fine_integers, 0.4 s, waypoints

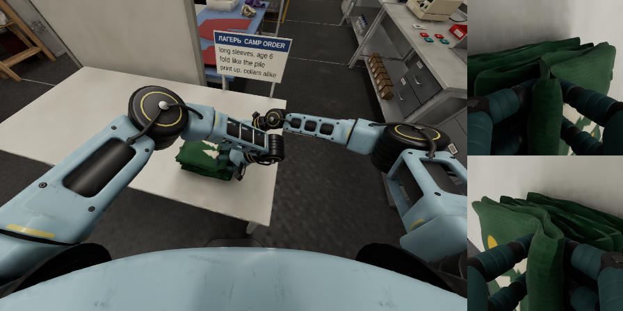R 547 12 107, 20 72 -67, -18 -65 -74, 2, tips 19 -10 128, 19 8 128, -19 11 129, -19 -13 130. L 427 45 107, 20 72 -67, 18 65 74, 3, tips 18 11 128, 19 -7 128, -19 -11 130, -19 12 130. Base. Head 0 57. Camera 124 -1 625, 54 0 -84, 0 -100 0
54710,1151,10684,-22875,3058,-1367,165,1927,-1005,12798,1857,780,12804,-1857,1057,12917,-1857,-1316,13026,42704,4491,10657,3691,27495,12237,256,1846,1137,12844,1857,-738,12774,-1857,-1131,12962,-1857,1224,12959,0,0,0,-2,10005

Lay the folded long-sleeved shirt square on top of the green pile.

54426,477,10129,-22893,3011,-1372,0,1870,726,11914,1857,-1913,11062,-1857,-2054,10895,-1857,2085,10883,42386,3792,10055,3661,27496,12223,0,1880,-659,11942,1857,1884,11047,-1857,2010,10897,-1857,-2074,10859,-1,2,-3,-4,10005
